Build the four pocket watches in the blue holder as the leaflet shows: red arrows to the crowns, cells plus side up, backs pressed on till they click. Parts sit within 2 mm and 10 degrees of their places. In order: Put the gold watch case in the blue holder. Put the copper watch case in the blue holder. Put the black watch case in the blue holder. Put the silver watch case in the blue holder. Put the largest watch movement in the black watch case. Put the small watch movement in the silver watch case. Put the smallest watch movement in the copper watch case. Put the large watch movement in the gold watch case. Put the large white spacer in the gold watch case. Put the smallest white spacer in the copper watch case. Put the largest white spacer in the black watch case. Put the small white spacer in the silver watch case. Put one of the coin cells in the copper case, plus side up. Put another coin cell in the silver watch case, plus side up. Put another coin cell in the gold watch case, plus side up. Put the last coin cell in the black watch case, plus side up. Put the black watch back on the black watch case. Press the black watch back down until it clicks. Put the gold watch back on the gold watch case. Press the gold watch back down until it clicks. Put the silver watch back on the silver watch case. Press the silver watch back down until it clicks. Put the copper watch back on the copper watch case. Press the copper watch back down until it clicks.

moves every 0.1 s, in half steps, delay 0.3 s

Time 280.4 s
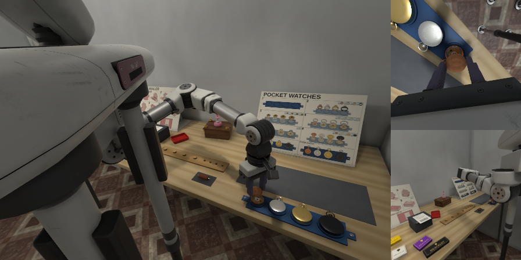C526 R536627366500600500408500461043e484556437

hold
hold
R502504499
R501510497
R501514497
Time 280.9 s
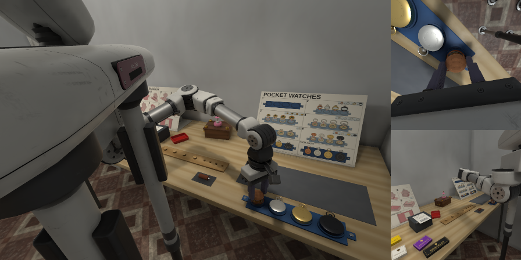C526 R536629365500600500408500461043e484556437

R499514498
R500512500
R500508500
R500506500
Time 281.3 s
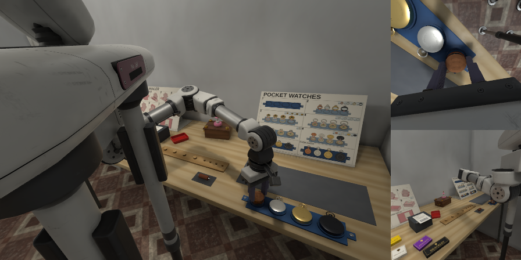C526 R536631365500600500408500461043e484558437

R500504500500500500510
R500502500500500500507
hold
hold
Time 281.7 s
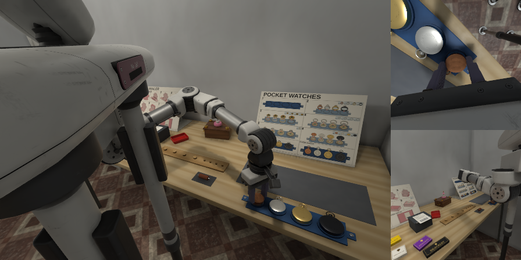C526 R536633365500600500408500461043e484558437

hold
R500492500
R500486500500500500470
R500488500
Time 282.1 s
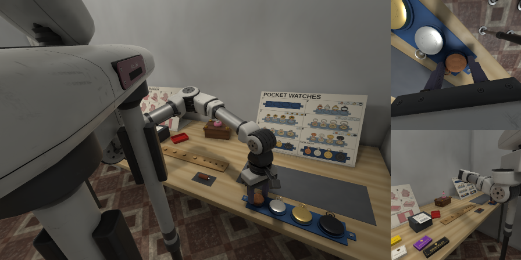C526 R536633365500600500408500461050e484558437

hold
hold
R500502500
R498504501
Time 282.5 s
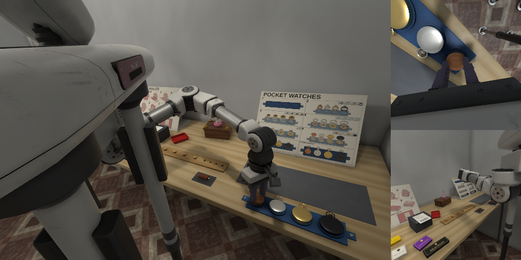C526 R536631365500600500408500461020e484557437

R498508501
R500512500
R500514500
R500516500
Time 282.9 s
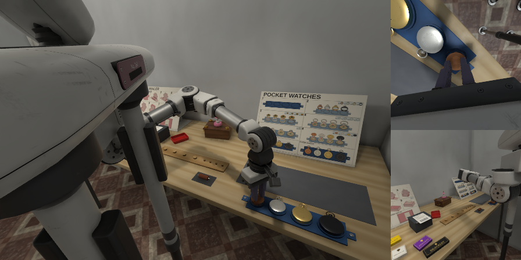C526 R536631365500600500408500461020e484558437

R500522500
R500528500
R500530500
R500532500
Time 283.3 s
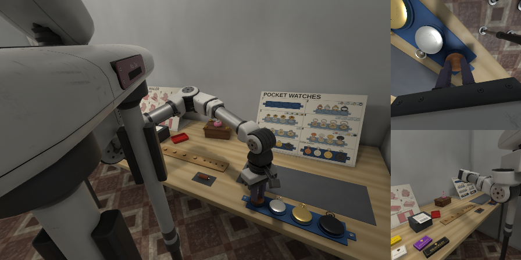C526 R536633365500600500408500461020e484558437

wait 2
R500504500
R500474500501500502540
R502442499
R500418500
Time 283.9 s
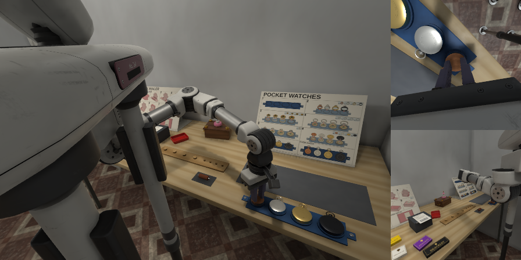C526 R536633365500600500408500461020e484558437

R500410500
R503408501
R500424500
R500450500
